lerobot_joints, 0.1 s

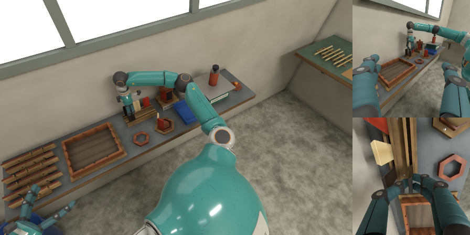R joints 128 56 -80 74 -78 95 67, 615 -159 104, 0 1 -100, -94 35 0, 2, tips 0 -11 145, 12 8 146, -12 8 147. L joints 34 57 50 109 -48 84 -129, 421 333 250, 34 -94 -7, -94 -34 -4, 126, tips 0 75 145, 12 -74 147, -12 -74 147. Torso joints 328. Base. Camera -31 224 937, 39 -48 -78, -78 -63 0
{"right_j1.pos": 127.5, "right_j2.pos": 55.9, "right_j3.pos": -80.0, "right_j4.pos": 73.7, "right_j5.pos": -77.7, "right_j6.pos": 94.8, "right_j7.pos": 67.1, "right_grip.pos": 2, "right_thumb_x.pos": 0.0, "right_thumb_y.pos": -11.2, "right_thumb_z.pos": 145.1, "right_index_x.pos": 11.5, "right_index_y.pos": 8.1, "right_index_z.pos": 146.3, "right_middle_x.pos": -11.5, "right_middle_y.pos": 8.0, "right_middle_z.pos": 146.7, "left_j1.pos": 33.8, "left_j2.pos": 57.0, "left_j3.pos": 49.9, "left_j4.pos": 108.9, "left_j5.pos": -48.4, "left_j6.pos": 84.3, "left_j7.pos": -128.6, "left_grip.pos": 100, "left_thumb_x.pos": 0.0, "left_thumb_y.pos": 75.2, "left_thumb_z.pos": 145.4, "left_index_x.pos": 11.5, "left_index_y.pos": -74.1, "left_index_z.pos": 146.5, "left_middle_x.pos": -11.5, "left_middle_y.pos": -74.1, "left_middle_z.pos": 146.5, "t1.pos": 327.6, "forward.pos": 0.0, "left.pos": 0.0, "turn_left.pos": 0.0}

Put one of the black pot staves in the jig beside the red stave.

{"right_j1.pos": 130.1, "right_j2.pos": 57.9, "right_j3.pos": -78.7, "right_j4.pos": 75.2, "right_j5.pos": -76.0, "right_j6.pos": 98.0, "right_j7.pos": 67.8, "right_grip.pos": 0, "right_thumb_x.pos": 0.0, "right_thumb_y.pos": 19.4, "right_thumb_z.pos": 125.1, "right_index_x.pos": 11.5, "right_index_y.pos": -16.2, "right_index_z.pos": 132.8, "right_middle_x.pos": -11.5, "right_middle_y.pos": -17.6, "right_middle_z.pos": 132.1, "left_j1.pos": 33.8, "left_j2.pos": 57.0, "left_j3.pos": 49.9, "left_j4.pos": 108.9, "left_j5.pos": -48.4, "left_j6.pos": 84.3, "left_j7.pos": -128.6, "left_grip.pos": 100, "left_thumb_x.pos": 0.0, "left_thumb_y.pos": 75.2, "left_thumb_z.pos": 145.4, "left_index_x.pos": 11.5, "left_index_y.pos": -74.1, "left_index_z.pos": 146.5, "left_middle_x.pos": -11.5, "left_middle_y.pos": -74.1, "left_middle_z.pos": 146.5, "t1.pos": 327.7, "forward.pos": -0.2, "left.pos": -0.1, "turn_left.pos": 0.0}
